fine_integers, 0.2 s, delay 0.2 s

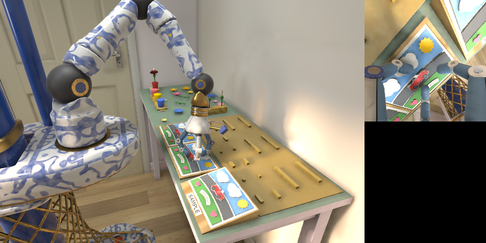R 405 -58 17, -18 -21 -96, -94 -24 23, 48, tips 0 -32 133, 28 16 132, -27 16 132. Base. Camera 191 -660 470, 25 86 -44, 96 -29 -3
40478,-5823,1705,22783,-17318,-264,4770,0,-3220,13279,2789,1576,13247,-2716,1560,13215,0,0,0

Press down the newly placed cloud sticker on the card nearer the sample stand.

40484,-5814,1084,22787,-17319,-262,4797,0,-3282,13324,2811,1542,13239,-2648,1511,13208,-1,4,3
